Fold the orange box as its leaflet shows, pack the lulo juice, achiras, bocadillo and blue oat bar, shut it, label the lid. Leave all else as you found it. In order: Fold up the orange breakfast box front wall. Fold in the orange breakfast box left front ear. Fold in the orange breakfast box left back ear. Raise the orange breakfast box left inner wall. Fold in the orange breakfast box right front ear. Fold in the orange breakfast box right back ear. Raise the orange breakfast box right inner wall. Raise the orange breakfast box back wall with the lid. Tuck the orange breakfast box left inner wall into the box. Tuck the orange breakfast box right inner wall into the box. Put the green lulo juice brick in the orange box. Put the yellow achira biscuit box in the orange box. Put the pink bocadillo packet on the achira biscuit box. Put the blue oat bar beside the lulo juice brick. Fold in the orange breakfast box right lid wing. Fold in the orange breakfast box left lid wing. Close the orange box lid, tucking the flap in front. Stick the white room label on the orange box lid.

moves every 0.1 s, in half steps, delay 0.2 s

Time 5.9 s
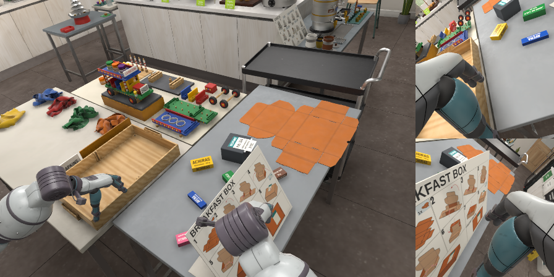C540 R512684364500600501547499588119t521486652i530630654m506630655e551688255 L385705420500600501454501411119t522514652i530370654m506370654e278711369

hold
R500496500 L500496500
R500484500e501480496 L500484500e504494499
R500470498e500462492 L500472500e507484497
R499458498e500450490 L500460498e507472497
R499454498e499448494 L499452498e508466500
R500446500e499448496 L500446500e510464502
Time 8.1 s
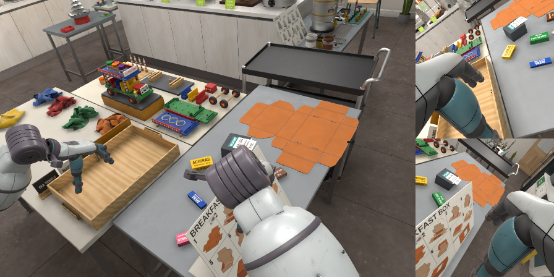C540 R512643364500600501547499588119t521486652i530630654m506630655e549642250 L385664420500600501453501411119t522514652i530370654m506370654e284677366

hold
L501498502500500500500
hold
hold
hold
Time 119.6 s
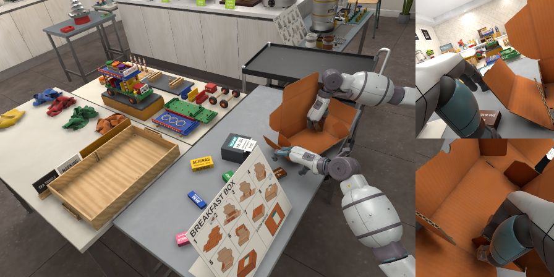C540 R611734541519596519419526448000t522541654i529561654m506560652e725695517 L560720468471585545578548460099t521502653i530383655m506383654e630728330

L542500541497512497500e490496516
L548500542497514503500
L548500542499514506500
L548502540501512506500
L546500542501510506500
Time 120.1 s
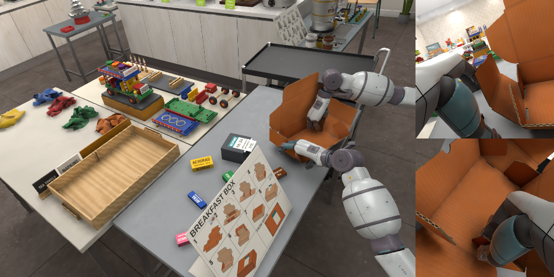C540 R611734541519596519419526448000t522541654i529561654m506560652e725695517 L571719477477587544573546449099t521502653i530382655m506383654e628727335

L532500549496498499500
L516498555494486492500
L503496556492478490500e510510597
L496496551492474490500
L494496542492478490500
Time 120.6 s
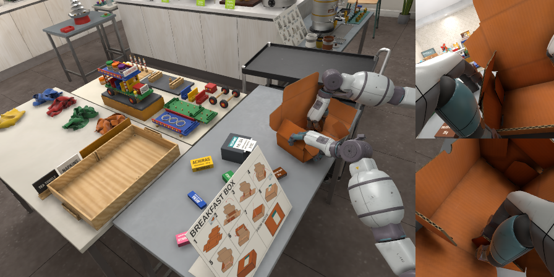C540 R611734541519596519419526448000t522541654i529561654m506560652e725695517 L580718488476587542574544450099t521502653i530382654m506383654e631731351

L494500534494484492500
L495502521497490495500t502498500
Li501501501
Lt503498501
Lt503498501
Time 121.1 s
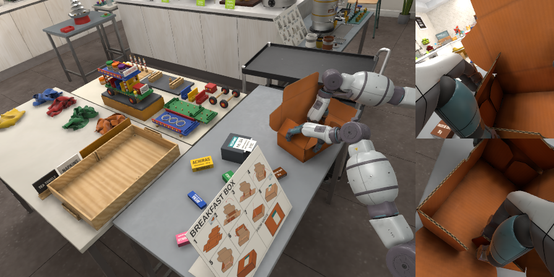C540 R611734541519596519419526448000t522541654i529561654m506560652e725695517 L580716495476591535584537460100t520503653i529382654m506383654e634731365

L498506508498500500500i501501500
L507506512490502500500t503497501
L518508521484508498500t502497501i501500500m500501500
L528512531482518498500t501494501i501503501m500502500
L530516538480526497500t500496500
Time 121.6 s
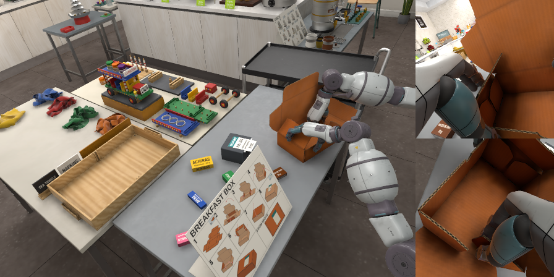C540 R611734541519596519419527448000t522541654i529561654m506560652e725695517 L581716496476592531583536458099t521501654i529382655m506383654e633730367

L530518540478530499500t500496500i501504501
L526522539474532498500t501496500e463470524
L515532532474526490500t502495501i500502500m501506501e464468529
L501534523474518481500t502494501i500503500
L493530513478510480500t502496501i500502500
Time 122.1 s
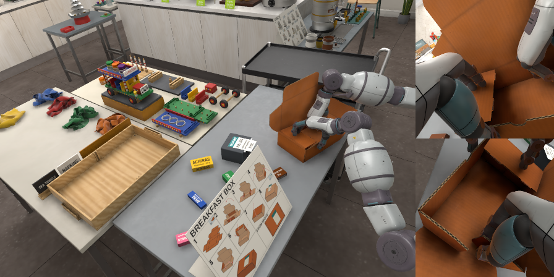C540 R612734541519596519419526448000t522541654i529561654m506560652e725695517 L590719504481597518570526434094t520498654i530384656m505382654e625723374

L488522507483502486500t502498500i500499500
L489516504489498493500t501500500
L493510504495498497500t500501500i500498500
L495508503i500498499
Lt500501500m500499500
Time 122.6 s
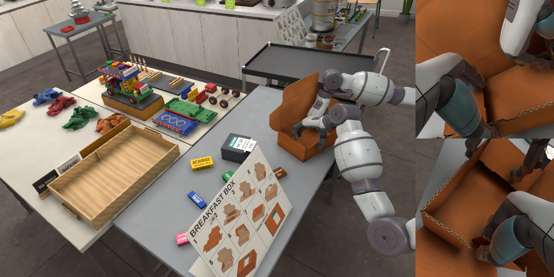C540 R612734541519596520419527448000t522541654i529561654m506560652e725696517 L590723505492600503568508427091t521497654i530385656m506386655e622719380

hold
L495508503498500500500i500499500
L492510498492506498500t500501500i500498500m500498500
L488514491484514496500t500502500i500499500m500497500
L481516483481520495500t500506499i500496500m500493500
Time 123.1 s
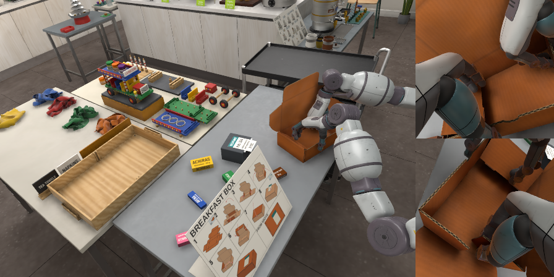C540 R612734541519596520419527448000t522541654i529561654m506560652e725696517 L590724505492600502568507427095t521499654i530383655m506385654e622719380

L474518479481524495500t500503499i500499500m500496500
L469516476482530498500t500505500i500496500m499494500
L466512478484538498500t500501500i500499500m499496500
L464510479488544499500t500504500i500496500m498493500
L462508485492548498500t500501500i500499500
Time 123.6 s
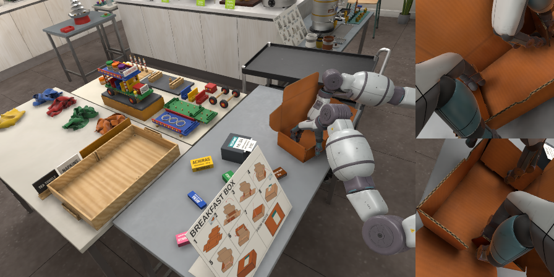C540 R612734541519596520419527448000t522541654i529561654m506560652e725696517 L585726499492599488549493413107t521506653i530378655m507380654e614713377

L463508491497548497500t500503500i500498500m497492500
L466508498499544498500t500499500i500501500m497500500
L470508503500538498500t500497500m498502500
L473506508500532498500t500486503i499508502m499507501
L473506508500530500500t500475504i499514503m499509501
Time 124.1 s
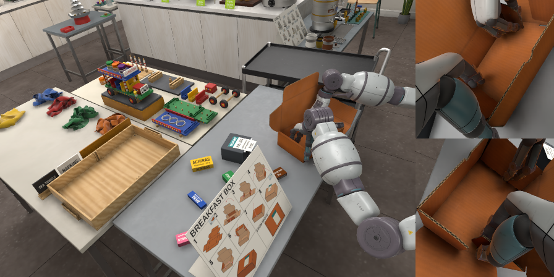C540 R612734541519596520419527448000t522541654i529561654m506560652e725696517 L577727495486598488507489401114t521509653i530377655m507373654e607706373

L473506510502530500500t501472502i499517502m499510500
L475508511504528501500t501486500i500508501m499506500
L477508509507526504500t500503499i500498499m499501500
L481508510510522509500t500514499i500491499m499497500
L485510511512520509500t500513498i500493498m499499500
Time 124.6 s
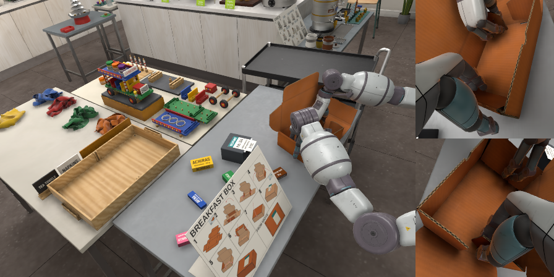C540 R612734541519596520419527448000t522541654i529561654m506560652e725696517 L572727498483598495478491403072t522480656i529393658m507382654e604703374

L487510513514520510500t500510498i500495498
L487512513514518510500m499501500
L487512511514518510500t500502499i500500499m499502500
L487510511516520510500t500499500i500502500m499503500
L487510511516520510500t500498500i500502500m499503500
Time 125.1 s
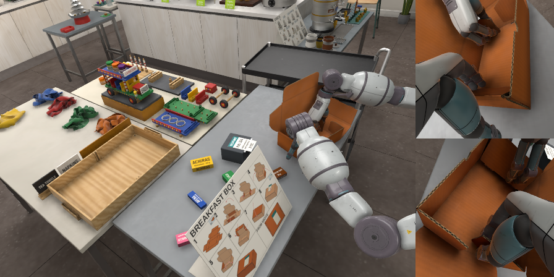C540 R612734541519596520419527448000t522541654i529561654m506560652e725696517 L568728501475596511460500408094t522496654i529384655m507380654e605704371

L487512511514520510500t500498500i500503500m500504500
L487512513514520511500t500498500m500503500
L489510514515520514500t500498500i500502500m500503500
L491510512515520514500t500498499i500502500m500503500
L493508513515520514500i500502500
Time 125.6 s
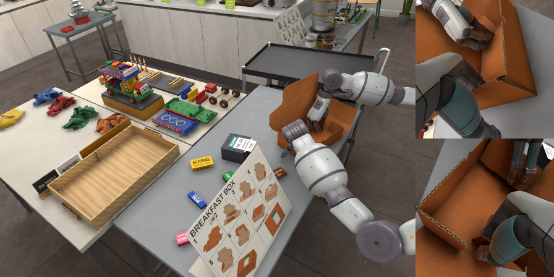C540 R612734541519596520419527448000t522541654i529561654m506560652e725696517 L566729504469590531442508419088t522494654i529387655m506384654e606706368

L493508513517520516500t500497500i500503500m500503500
L493510513517520516500t500496500i500505500m500504500
L493510513517522516500i500505500m500504500
L490508514515522516500t500497500i500505500m500503500
L490508514515520516500t500496500i500505500m500503500
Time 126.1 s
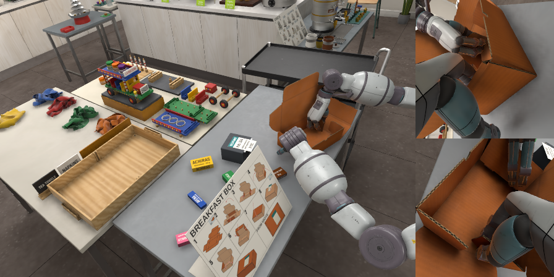C540 R612734541519596520419527448000t522541654i529561654m506560652e725696517 L564729507465579551426510433079t522489654i530391655m506389654e608709366

L493508513515518516500i500505500m500503500
L494508509508512510500t500496500i500505500m500504500
L495506505503504503500t500495500i500506500m500504500
L497506505t500494499i500507500m500504500
Lt500493499i500508500m500504500
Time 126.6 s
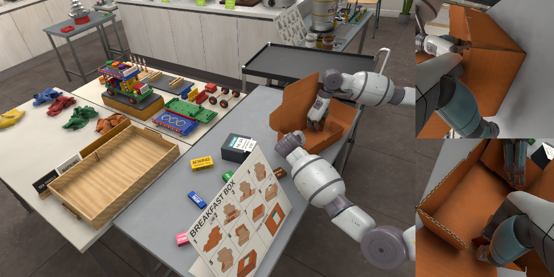C540 R612734541519596520419527448000t522541654i529561654m506560652e725696517 L563729510465567565416507447069t522484653i530395654m506394654e609710366

Lt500493499i500508500m500505500
Lt500492499i500509499m500506499
Lt500492499i500510499m500506499
Lt500492499i500510499m500506499
Lt500493499i500511499m500505500
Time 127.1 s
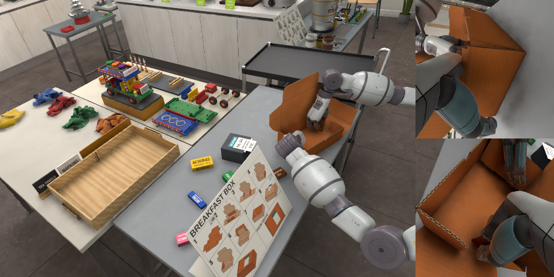C540 R612734541519596520419527448000t522541654i529561654m506560652e725696517 L563729510465567565416508447050t522473652i530402654m506402654e609710366

Lt500493499i500511499m500505500
Lt500493499i500512498m500505500
Lt500493499i499513498m500505500
Lt499511502i500502500m499500501
Lt499511503i500499501
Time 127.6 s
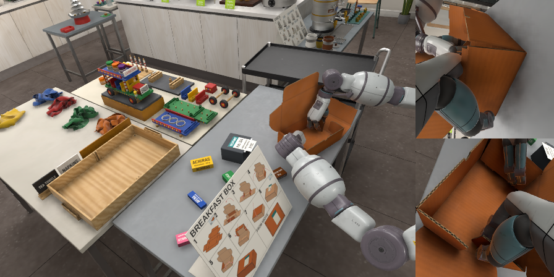C540 R612734541519596520419527448000t522541654i529561654m506560652e725696517 L564730510465567565416508447032t522462651i530409654m506411653e609711366

R507534504t502530489i500486494m500498499 Lt499508502
R507524504t502532488i499485493m500497498 L497504505502500500500t500497500i500504499m500501500
R508514502 L498504508504498501500t501488498i499510498m500504499
R506504501t502531488 L499504506506498499500t502479495i499515497m500507498
R501498504i503484493 L497502505506500499500
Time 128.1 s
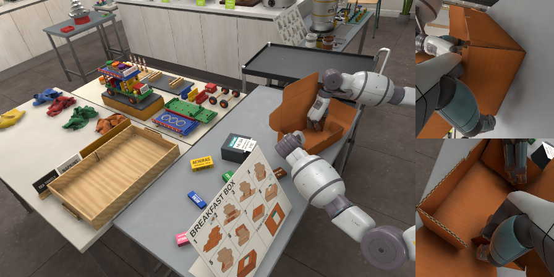C540 R612734541520596520419527448000t522542654i527561654m506558651e725696517 L563729511465566566416508447038t521469653i530408655m506411654e610711366

R500500502503498497500 L499502504506500501500t501485495i500513497m501505499
R500500500 L503500505506498501500t501490497i500510498m500502500
L505502505506498501500t502487496i500512497m500504499
L505500505508500502500t502485495i500513497m500504499
L503502505508500502500t503482494i500513496m500504499
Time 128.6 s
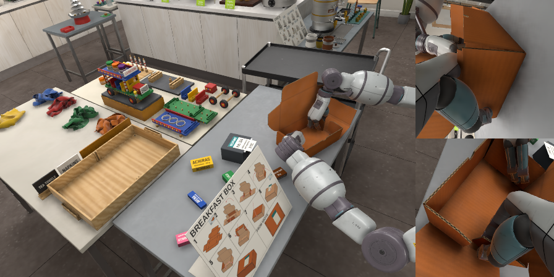C540 R613733541520596520420528447000t521543654i526562654m506560651e725695517 L563729512464563569417511446019t521457650i530417653m506418652e611713366

L503502505506500499500t503481494i499513497m500504500
L503502507506500499500t503481494m500504500
L503504507506500501500t503480493i499513497m500505499
Lt503479493i500513496m500506498
L503504503
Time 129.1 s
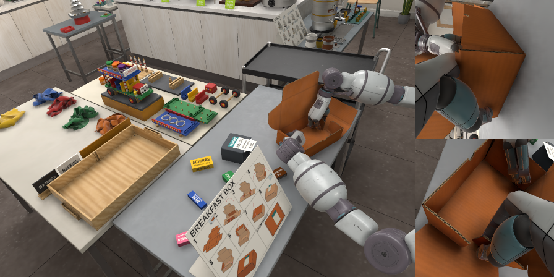C540 R613733542520596520420528447000t521543654i526562654m506559651e725695517 L563729513463559571417513446015t522456651i530420653m506421653e613715366

hold
hold
Ri503482492
hold
hold
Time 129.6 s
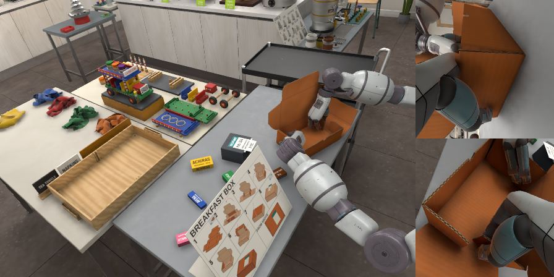C540 R613733542520596520420528447000t522543654i527562654m506559651e725695517 L563729513463560571417513446014t522456651i530421653m506422653e613715366

L501508502506500501500
Rt500530488i498483492 L501514502
L503522503
L503530503
L504530501i499512496m500506498
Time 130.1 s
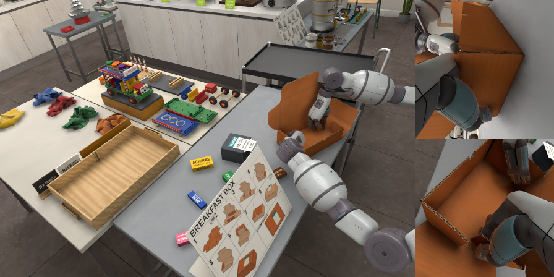C540 R613733542520596521419528448000t527542654i536561654m506557650e726695517 L563730513463560571417513446011t522454651i530423653m506422653e613714366

Lt503480493
L503528503i499511497m501506499
hold
hold
hold
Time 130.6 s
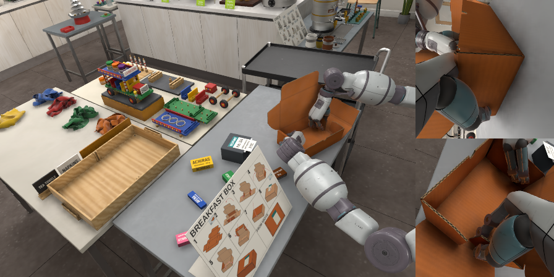C540 R613733542520596521419528448000t527541654i537560654m506557650e726695517 L563730513462562569418513444006t520453651i529428652m506425653e613714366

hold
R493516496 L501522502t503487496i500505498m500502499
R493526496t499532488 L503518503t501497499i500501500m500501500
R495532497t498532488i492487494 L501512502t500501500i500499500m500499500
R497540497 L501508504
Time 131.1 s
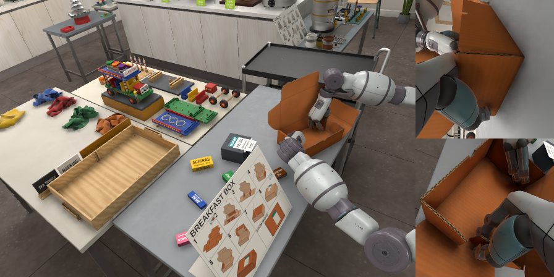C540 R613734542519596521419528448000t527540654i537560654m506557650e726696517 L564730513462561569418513444007t519454651i529428652m506425653e613714366

R496542501 L499504504t500499500i500499500m500499500
R497540505i499486493 L499502504t500499499m500499500
L497504505t499500499i500498500m500497500
L497504505
Ri494488494 Li500499499
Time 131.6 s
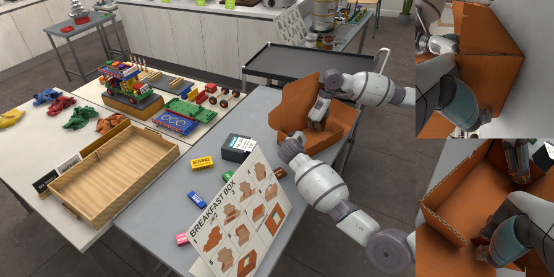C540 R612734541519596521419527448000t527540654i535559653m506557650e725696517 L564729513463559572417513446014t520458652i529425653m506423653e613715366

Lt501504501i500494501m500499501
Lt502504502i500494502m500502502
Lt502504502i500495502m500503501
Lt501501501m500499500
Lt501490497i500506498m500502498
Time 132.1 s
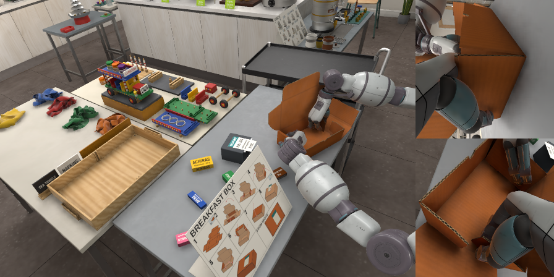C540 R613734541520596520419528447000t523540654i528559652m506557650e725696517 L565729513463558573417514446024t521463653i529417655m506422655e614716366

Lt502479494i500513496m500506497
Lt503474491i500517495m500509497
Lt503478492i500512496
Lt503478492i500510498m500507498
Lt503478492i500508498m500507498
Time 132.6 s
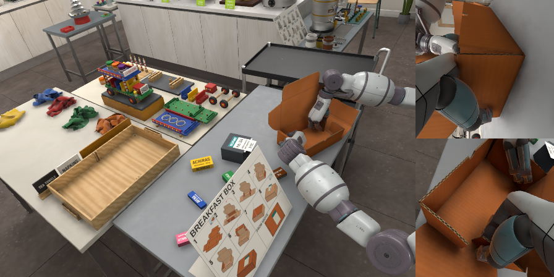C540 R613734541520596520420528447000t523540654i528559652m506557650e725696517 L564729513462558572417513445009t521456651i530427652m506425653e614715366

L499508506t503477492
L499520506t503476491i500508497m500508497e502500499
L499534506
L499546506
L499556506i500509497
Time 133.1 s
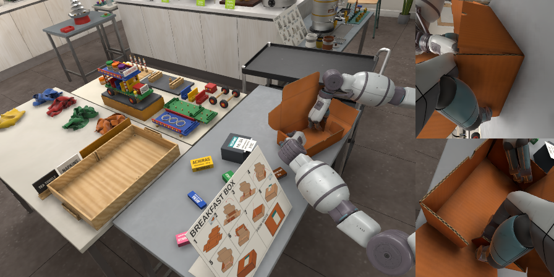C540 R613734541520596520420528447000t523540654i528559652m506557650e725695516 L564729512461558571418513445006t520455651i530429652m506427653e613715365

L499558506
L498552508
L498538508t508478492
L498522510
L498508510i499507497
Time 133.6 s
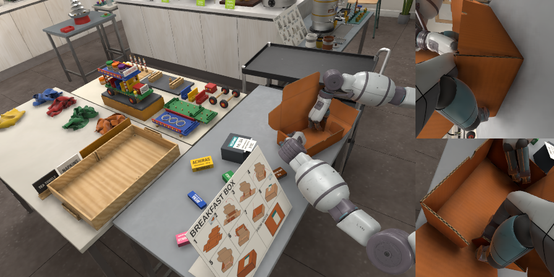C540 R613734541520596520419527447000t523540654i528559652m506557650e725695516 L564730512461562569419512443004t516453651i530431652m505428653e613714365

L498498510
L498496508
hold
L498506508
L498516508
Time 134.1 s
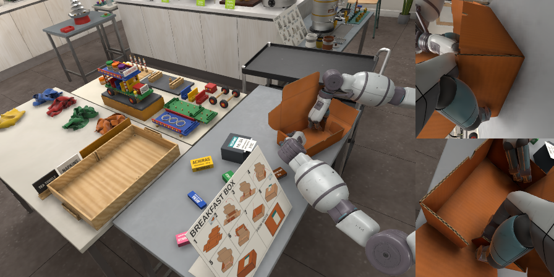C540 R613734541520596520420528447000t523540654i528559652m506557650e725696517 L564729512462559571418512445005t519454651i529431652m506428653e613715365

L499524506t503477492m501506498
L499530506
L499532506
Lt506478491
hold
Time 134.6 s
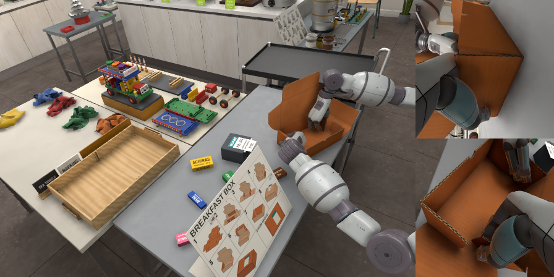C540 R613734541520596520420528447000t523540654i528559652m506557650e725695516 L564730512461560570418513444004t518454652i529431651m506428653e613715365

hold
R497528505t501528491i501490496m500501501 L498542508t506483494i500504499m500504498
R497518505t501525492i501492497m500502501 L498552508t505486496i500502500m500503499
R497510505t500522493i501493497m500503501 L499562506t505488497i501500500m500502499
R495502503t499520494i500493497m500503501 L498570508t506490497i500499500
R493502503t499518495i499493497m500502501 L498574508t507491498i500499500m500502499
Rt499516495m500501501 L498576508t507492498i500499500
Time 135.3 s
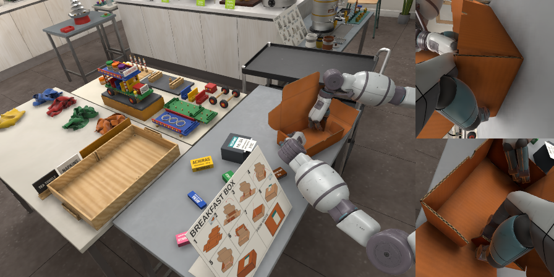C540 R614734541520596520420528448000t524542654i530562654m506560651e725695517 L564731512462562569419513443005t516454651i530430652m506427653e613714366

Rt500515496i499493498 Lt506493498i500499500
R489510504 Lm500501500
R490512506498500500500t500514496 L490510506500500498500
Rt500515496
R492508506500500498500 Lt504494499m500503499
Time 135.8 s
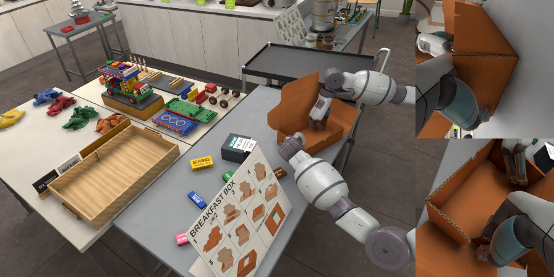C540 R614733541520596520420528447000t523541654i529562654m506561652e725695517 L564732512461564566417505445006t518454651i529428652m506427653e609711367

Lt502494499
hold
L503508503t500492498
R500506500 L505518503512502503500
R503504495503498497500 L514538503524504504500t499492498
